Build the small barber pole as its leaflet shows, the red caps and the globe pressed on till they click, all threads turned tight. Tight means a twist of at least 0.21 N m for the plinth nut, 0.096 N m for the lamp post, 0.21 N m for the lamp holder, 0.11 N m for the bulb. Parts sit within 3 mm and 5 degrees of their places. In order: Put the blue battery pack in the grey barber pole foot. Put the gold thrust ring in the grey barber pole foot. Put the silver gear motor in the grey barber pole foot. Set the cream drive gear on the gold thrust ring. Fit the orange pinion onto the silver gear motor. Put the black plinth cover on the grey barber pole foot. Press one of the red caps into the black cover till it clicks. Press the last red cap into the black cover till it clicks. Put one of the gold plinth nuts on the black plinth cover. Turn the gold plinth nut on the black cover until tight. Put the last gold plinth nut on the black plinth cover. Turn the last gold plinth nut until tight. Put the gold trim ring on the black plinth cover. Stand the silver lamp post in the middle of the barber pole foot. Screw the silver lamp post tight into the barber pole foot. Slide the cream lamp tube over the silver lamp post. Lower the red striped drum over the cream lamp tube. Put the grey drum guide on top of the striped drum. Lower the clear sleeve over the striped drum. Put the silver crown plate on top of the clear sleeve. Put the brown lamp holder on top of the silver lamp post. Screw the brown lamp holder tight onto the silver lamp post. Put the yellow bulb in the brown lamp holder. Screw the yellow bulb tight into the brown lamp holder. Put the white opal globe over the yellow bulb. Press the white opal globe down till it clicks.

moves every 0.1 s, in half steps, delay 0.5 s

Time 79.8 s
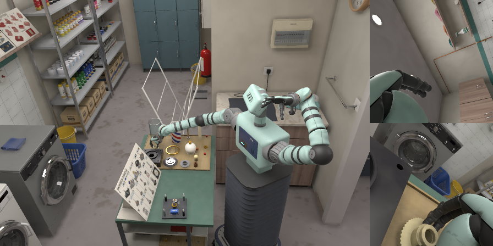C535 R417863693500600500410500543026t513520604i520559605m505559605e511802687 L583679517449521416581544462081t513510603i518411604m503410605e629711480

R541458404498470498500
R541460400498468498500
R541466400498468498500
R543474400498468498500
R543482398498468498500
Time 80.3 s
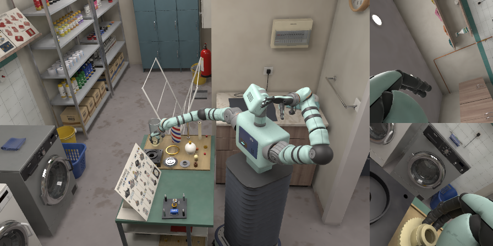C535 R421845682499600501403499522026t513520604i520558605m506559605e515794697 L583678518449521416581544462081t513510603i518411604m503410605e629710480

R543492396498468500500
R543504396500468500500
R543516396500468498500
R541526400498468498500
R541534404498470500500
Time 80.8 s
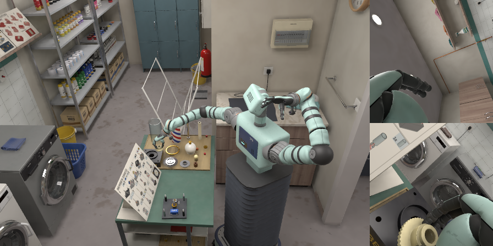C535 R432836656500600501400500493026t513520604i520558605m506559605e517791699 L583679517449521416581544462081t513510603i518411604m503410605e629711480

R541540406498470500500
R539542408498470500500
R539542412500472500500
R536540418500474500500
R532534430498476500500
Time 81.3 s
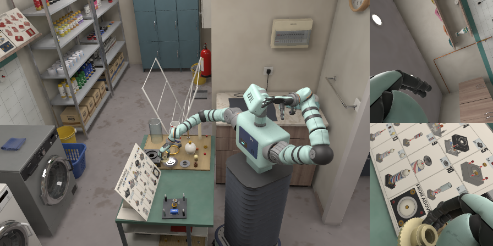C535 R444840628500600501407500464026t513520604i520558605m506559605e513798693 L583679517449521416581544462081t513510603i518411604m503410605e629710480

R523522451498484500500
R513510475500492500500
R507502490500496500500
R502498498
R500496502498500500500
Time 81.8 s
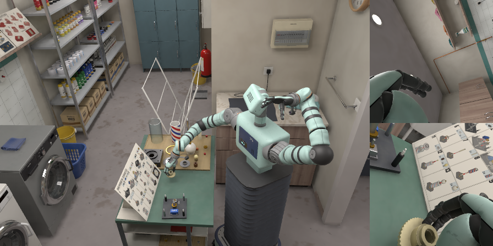C535 R454852603500600501420500440026t513520604i520558605m506559605e511809680 L583679517449521416581544462081t513510603i518411604m503410605e629710480

hold
hold
B501502498
B506510490
B513522478
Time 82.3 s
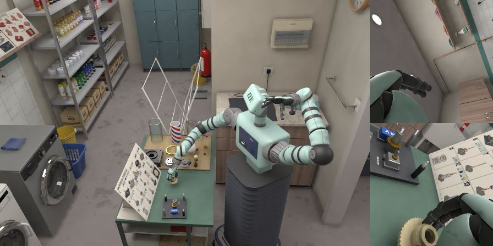C535 R457856596500600501425500434026t513520604i520558605m506559605e510811676 L583679517449521416581544462081t513510603i518411604m503410605e629711480

R500498490 B519534466
B525543458
B528549453
B529550451
B527546454
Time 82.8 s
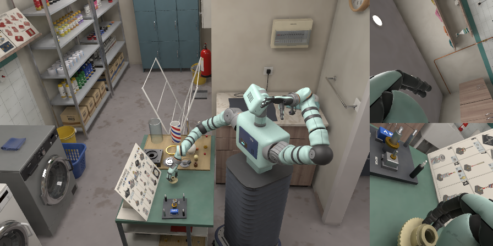C535 R457855597500600499424500435026t513520604i520558605m506559605e511811675 L582678517448521417581544461081t513510603i518411604m503410605e627711477

B523539461
B517529471
B510517483
hold
hold
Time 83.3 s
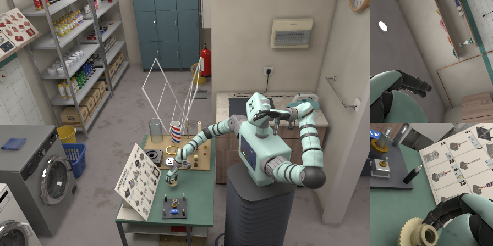C535 R456855589500600500415500448026t513520604i520558605m506559605e522811660 L567679489436521426573545449081t513510603i518411604m503410605e605711446

hold
hold
hold
hold
hold
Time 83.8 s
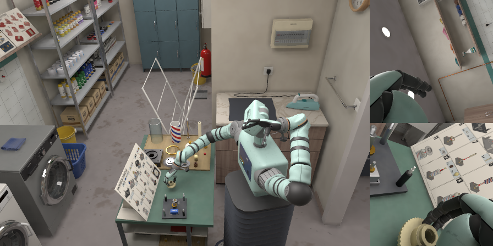C535 R454856587500600500410500456026t513520604i520558605m506559605e527811652 L555679477429521433568544442081t513510603i518411604m503410605e590710431

hold
hold
R505492493500498500500
R506486478500494500500
R506478460500488500500
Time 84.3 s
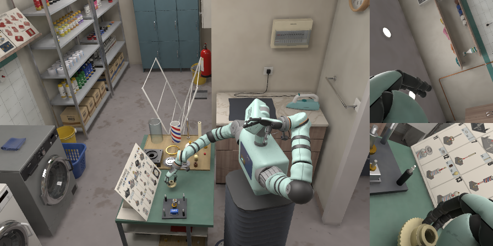C535 R455856587500600500410500456026t513520604i520558605m506559605e527811651 L556679478429521432568544442081t513510603i518411604m503410605e590711431

R508470441500482500500
R511462426500478500500
R513458417500476500500
R514456415500474500500
R514456415498474500500
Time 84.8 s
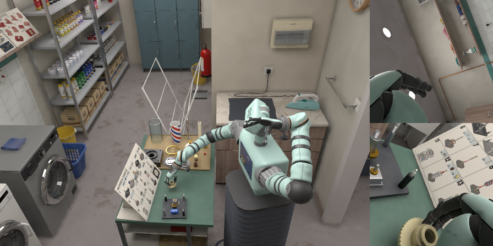C535 R455855585500600500411500454026t513520604i520558605m506559605e526811650 L556679479429521432568544442081t513510603i518411604m503410605e590711431

R514456415498474500500
R515462417500474500500
R512488432500476500500
R508514453498478500500
R505522476498486500500
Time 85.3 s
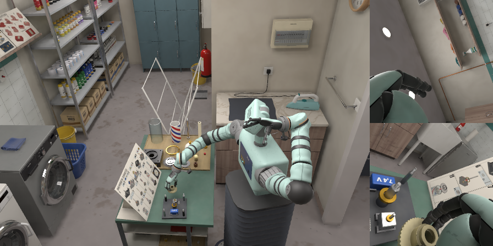C535 R458845565500600501423500436026t513520604i520558605m506559605e516810641 L556679478429521432569544442081t513510603i518411604m503410605e590711431

R503520495500492500500
R502510502
R502502502
hold
hold
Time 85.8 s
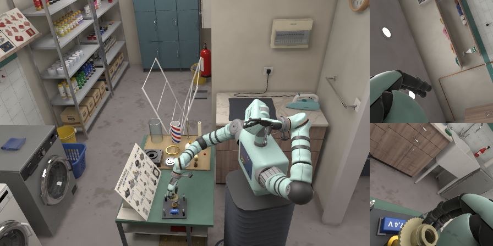C535 R460841545500600500440500420026t513520604i520558605m506559605e508808628 L556679478429521432569544442081t513510603i518411604m503410605e590711431

hold
hold
R501498504
R501502504
R501506504
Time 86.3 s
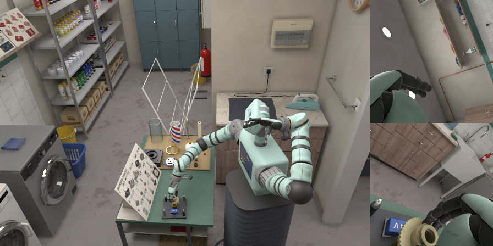C535 R461844544500600500443500418026t513520604i520558605m506559605e508809627 L556679478429521432568544442081t513510603i518411604m503410605e590711431

R500508502
R502508502
R502508502
R502508502
R502506502
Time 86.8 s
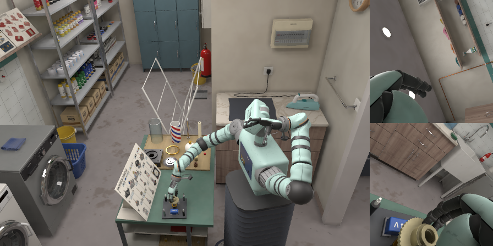C535 R460845545500600500443500418026t513520604i520558605m506559605e508810628 L556679478429521432569544442081t513510603i518411604m503410605e590711431

R502506502
R502508502
R500508502
R500508502
R502508502
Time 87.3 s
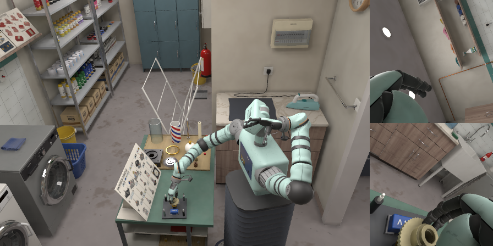C535 R460848545500600500443500418026t513520604i520558605m506559605e509811627 L556679478429521432568544442081t513510603i518411604m503410605e590711431

R502506502
R502508500
R502508500
R502508502
R502508502
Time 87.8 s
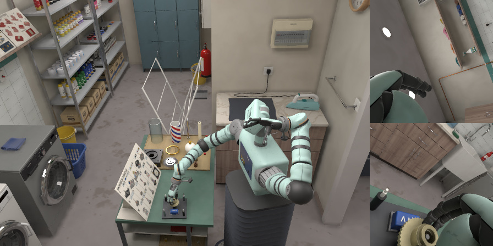C535 R460851545500600500443500418026t513520604i520558605m506559605e510812627 L556679478429521432569544442081t513510603i518411604m503410605e590711431

R502506502
R502506502
R502504502
hold
hold
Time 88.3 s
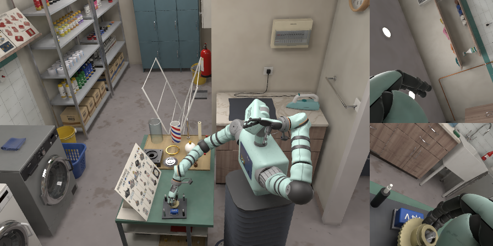C535 R460854545500600500443500418026t513520604i520558605m506559605e511813627 L556679478429521432568544442081t513510603i518411604m503410605e590711431

hold
R500496502
Rt503523493m499488497
hold
R502498502
Rt502516495i499492498m499492497
R502500500t500505499i500498500m500498499
Rt500499500i500501500m500501500
R502500502t500499500i500502500m501502500
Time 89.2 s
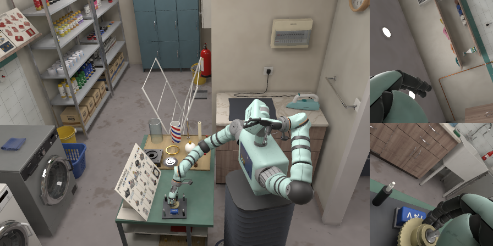C535 R460856545500600500443500418026t513520604i520558605m506559605e512814626 L556679478429521432569544442081t513510603i518411604m503410605e590711431

Rt500499500i500502500m501502500
R500500502t500498500i500502500m500502500
Rt500493500i500506500m500506500
Rt499492500i500507500m500508500
Ri499508500m500508500
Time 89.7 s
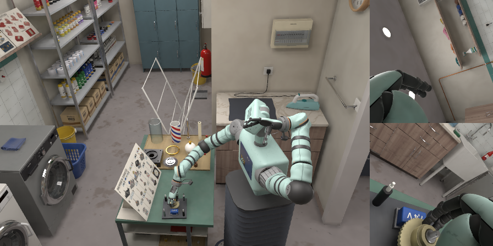C535 R460856545500600500443500418028t513518604i521559605m505560605e512814626 L556679478429521432568544442081t513510603i518411604m503410605e590711431

Rt499496500m500506500
Rt500500501i500501500
Rt500501500i500498500
Rt500504500i500499500m500499500
Rt501513499i499495500m500495500
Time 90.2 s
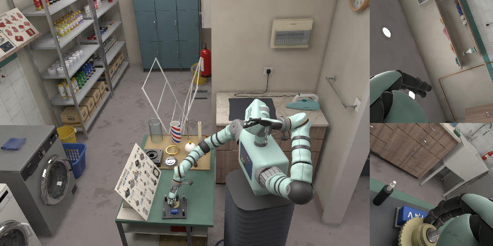C535 R460856545500600500443500418039t513513604i521565605m506565605e512814626 L556679478429521432568544442081t513510603i518411604m503410605e590711431

R502494500t501521496i499491499m500490498
R502484500
R500468502t500492501i501503501m500501501
R500446500498506500500t499488501i501506501
R502428498500512500500t499487501i501506501m500505502
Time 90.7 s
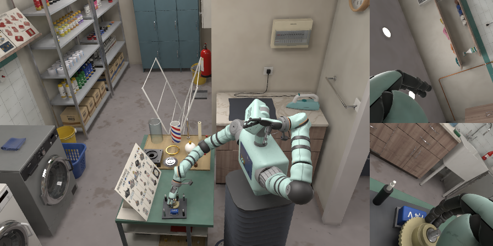C535 R460856545500600500443500418045t513511604i520568605m506570605e512814626 L556679478429521432568544442081t513510603i518411604m503410605e590711431

R502410500500516500500t500494500i500502500m500502500
R500396502500522500500t500499500
R502392502500524500500t500502500
R503390503500524500500t500502500
R504390507500526498500
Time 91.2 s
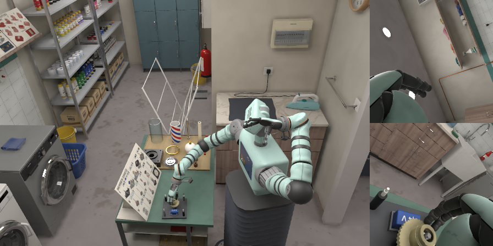C535 R460850545500600500441500419037t513516604i520565606m506565605e510812627 L556679478429521432568544442081t513510603i518411604m503410605e590711431

R506394517500528498500
R510400535502530500500
R513408552502532500500
R518424572500532500500e498438549
R523440587500530498500e514446565
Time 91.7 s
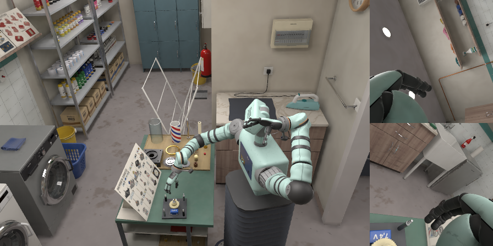C535 R460823545499600500426499433044t513511605i520567606m506567605e502801628 L556679478429521432569544442081t513510603i518411604m503410605e590711431

R525458597500528498500e529452576
R524474603502528498500e540458581
R525484605502526498500e553464585
R527486605502526498500e563464585
R527488605502526500500e573460581
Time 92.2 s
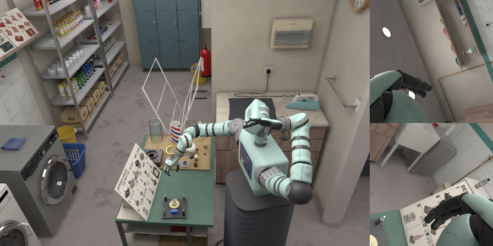C535 R463798556499600500410499457043t513512605i520567606m506567605e497783635 L556679478429521433568544442081t513510603i518411604m503410605e590711431

R526492603502524500500e579464573
R529494604502524498500e591462570
R528496602502526498500
R527498596502524498500
R527500586502520498500e601446540
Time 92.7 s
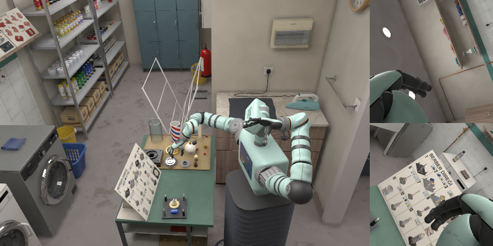C535 R469791584499600499402499481043t513512605i520567606m506567605e510772657 L556679479429521432568544442081t513510603i518411604m503410605e590710431

R526500584502520500500e584498529
R528502592502522500500e571560526
R530508600502526498500e570582520
R531510604502526498500e570580512
R532512603502526500500
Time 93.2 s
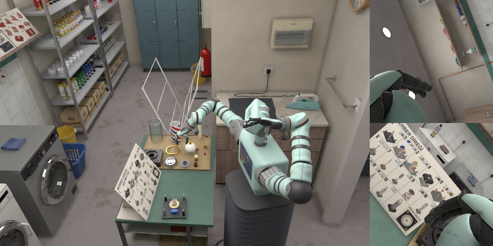C535 R476790611500600499400500504043t513511605i520567606m506567605e536759675 L556679479429521432568544442081t513510603i518411604m503410605e590711431

R533516603504526499500
R534520599503526497500
R533526597502528498500e556556486
R532536593502530500500e553560480
R530546590502530500500e546560476
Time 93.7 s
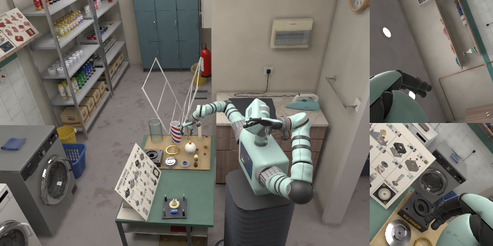C535 R484792637500600498403500525043t513512605i520567606m506567605e557773681 L556679479429521432568544442081t513510603i518411604m503410605e590711431

R526560580502532498500e537562472
R523574571502532498500
R519586557502532500500
R515594542502530500500
R510600528502528500500
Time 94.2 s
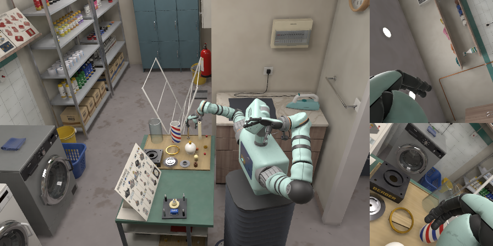C535 R493798664499600499413500549043t513512605i520567606m506567605e574790678 L556679479429521432568544442081t513510603i518411604m503410605e590710431

R506604517502528500500
R503606505502526498500
R500608500502524498500
R497602497500522500500
R499594494500520500500
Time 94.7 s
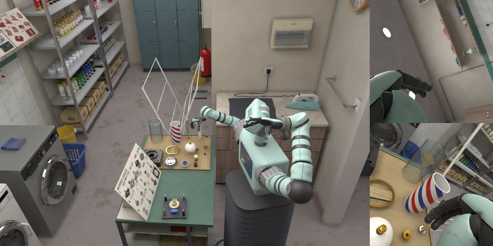C535 R499819682499600499430500572043t513512605i520567606m506567605e583807669 L556679479429521432568544442081t513510603i518411604m503410605e590710431

R499574494500516500500
R499548494500510500500
R499524496500506500500
R500508498
hold
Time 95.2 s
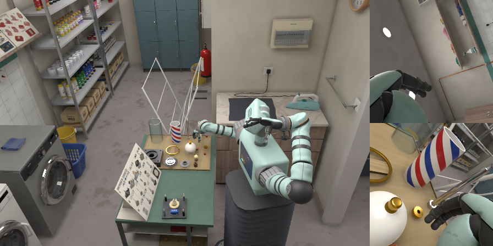C535 R500847686500600499450501586043t513512605i520567606m506567605e584819658 L556679479429521432568544442081t513510603i518411604m503410605e590710431

hold
hold
hold
hold
R497498497
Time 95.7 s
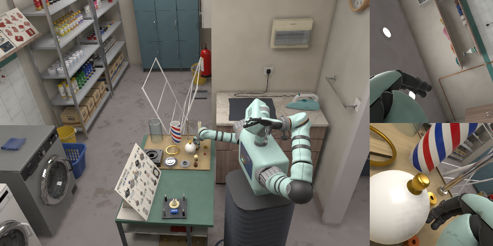C535 R500859685500600499458501591043t513512605i520567606m506567605e584824653 L556679479429521432568544442081t513510603i518411604m503410605e590710431

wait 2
R498498498i500499500
R500508498502500502500t500505500i500495500m500495500
R502520498
R502526498t500505500m500495500
R500524498t500506499i500496499
R500514498t500501500i500499500
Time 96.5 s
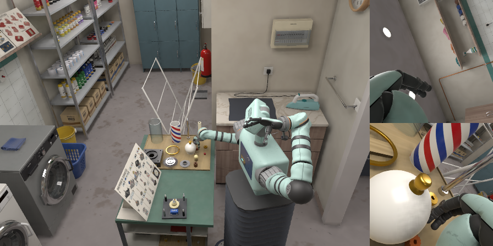C535 R500860685500600499458501591043t513512605i520567606m506567605e583824653 L556679479429521432568544442081t513510603i518411604m503410605e590710431

hold
hold
hold
Rt500505500i500494500m500495500
hold
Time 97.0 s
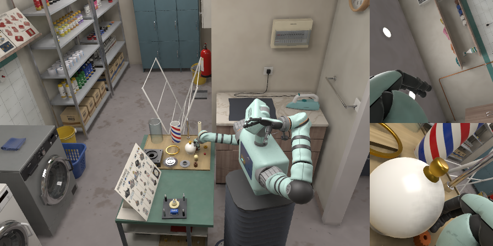C535 R500866684500600500458500591031t513518604i520561605m506562605e584825652 L556679479429521432568544442081t513510603i518411604m503410605e590710431

Rt500505500i500494500
Rt500505500i500494500m500495500
Rt500504500i500494500m500495500
Rt500504500i500494500m500495500
Rt500505500i500493500m500495500
Rt500503499i500497499m500499499
Rt501509497i499496498m500497498
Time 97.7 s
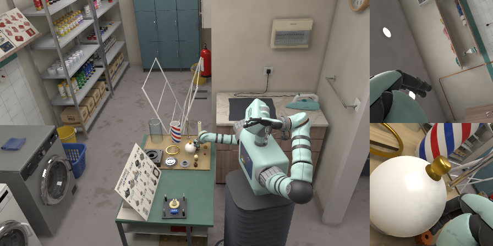C535 R500866684499600500458500591023t513521605i520556606m506557605e584825651 L556679479429521432568544442081t513510603i518411604m503410605e590710431

Rt502516495i498494497m499495497
R500492500t502517494i498493497m499493497
R500480500i498492497
R500458498500496500500i499491497m500492497
R500432498500490500500e503482522
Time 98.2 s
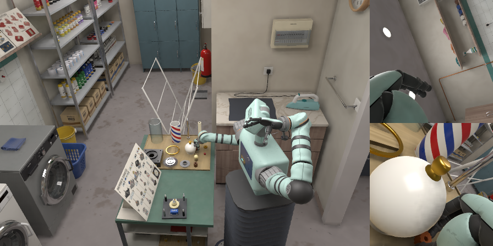C535 R500866684499600500458500591015t513524605i521550606m506552606e584825651 L556679479429521432568544442081t513510603i518411604m503410605e590710431

R500414498500484500500e502474530
R497402495500482500500e499472533
R491404477500478498500
R484418452500476498500
R476444427500476500500
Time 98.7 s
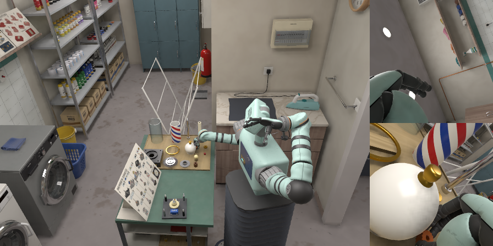C535 R500861684499600500457500590012t513527604i520550605m505553605e584824652 L556679479429521432568544442081t513510603i518411604m503410605e590710431

R470474408500476500500
R468494400500480498500
R467502397498480500500
R468506398498480500500
R468506398498480500500
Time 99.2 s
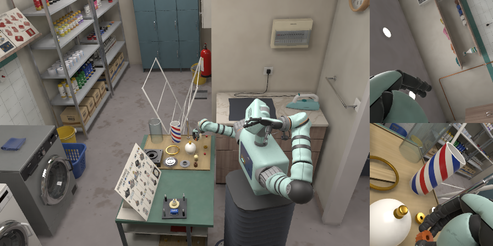C535 R498838679500600500441499581011t513527604i521549605m505553605e583818660 L556679479429521432568544442081t513510603i518411604m503410605e590711431

R468506398498480498500
R470504400500482498500
R470504400500482500500
R468506400498480500500e447516464
R468506400498480500500t500514495m500491496e447514462
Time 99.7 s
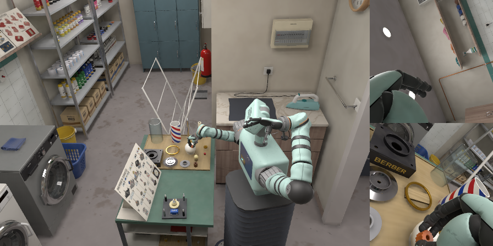C535 R490836653499600501426499567011t513527604i521549605m505553605e573822656 L556679479429521432568544442081t513510603i518411604m503410605e590711431

R470504400498480500500e446514456
R470504400498480500500e447512452
R470504400498480500500e447508452
R471506402498482500500e449504452
R471506402498482500500e449500454
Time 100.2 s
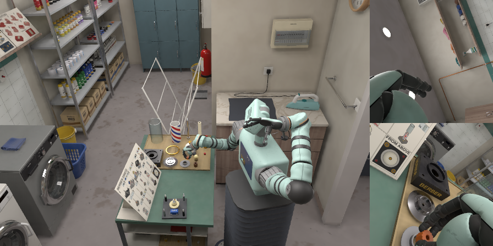C535 R482838625500600501415499553011t513527604i521549605m505553605e558829647 L556679479429521432568544442081t513510603i518411604m503410605e590710431

R470504400498480500500e447494454
R469504402498480500500e449492454
R469506402498480500500e449488454
R471506402498480500500t502514496e449484454
R472504408498482500500e451482455
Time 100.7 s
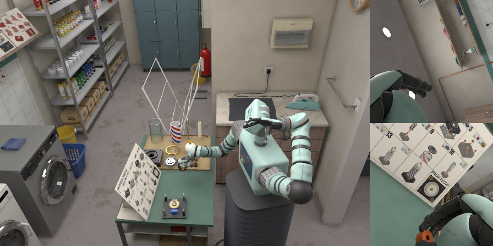C535 R473840597500600501407500537011t512527604i521549605m506553605e543832633 L556679478429521432569544442081t513510603i518411604m503410605e590711431

R476504415498484500500e456480458
R482508436498486500500
R490514465
R496514489
hold
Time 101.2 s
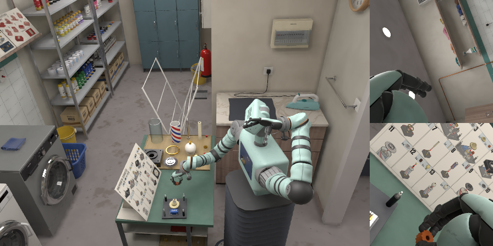C535 R464842570500600501402500519011t512527604i521549605m506553605e528829619 L556679478429521432569544442081t513510603i518411604m503410605e590711431

R501498504498498500500
hold
hold
R504504501
R506510499
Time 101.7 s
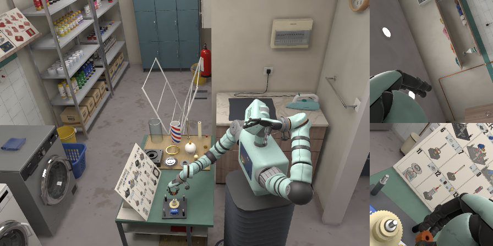C535 R460846555500600501400500509012t513526604i521549605m506552605e521826612 L556679478429521432569544442081t513510603i518411604m503410605e590711431

R504520499
R502528502
R501524504
R500514502
R502506502
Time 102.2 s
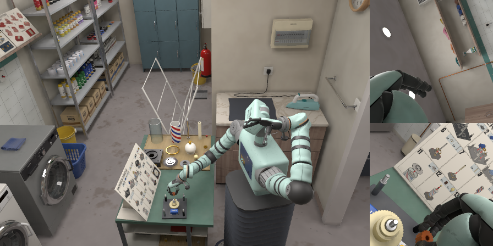C535 R460846555500600500400500508012t513526604i521549605m506552605e521826613 L556679478429521432568544442081t513510603i518411604m503410605e590711431

hold
hold
hold
hold
hold
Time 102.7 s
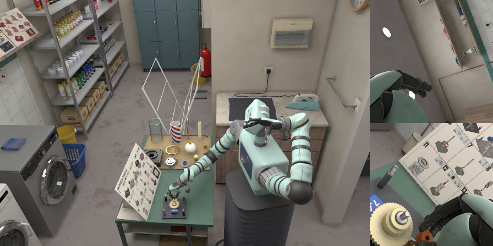C535 R460853555500600500400500509012t513526604i521549605m506552605e523827614 L556679478429521432568544442081t513510603i518411604m503410605e590711431

R503496503
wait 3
R500498500
R500502498
R500506498t503515495
R500508500
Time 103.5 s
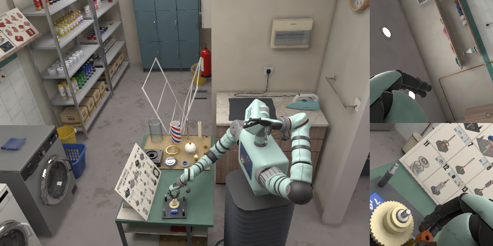C535 R461853555500600500400500509012t513526604i521549605m506552605e523827615 L556679478429521432568544442081t513510603i518411604m503410605e590711431

R500508502
R502508502t501513496i498494498m499493498
R502508502t500510497i498495498m499495498
R500508502
R500508502t501511496m500494497
R502496502t501514495i498495498m500493497
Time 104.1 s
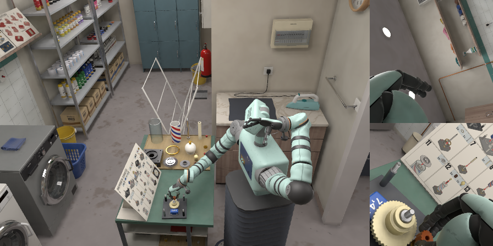C535 R460855555500600500400500509011t514526604i521549605m506552604e523827614 L556679478429521432568544442081t513510603i518411604m503410605e590711431

hold
Rt501514496i498494498
R500498502
hold
hold
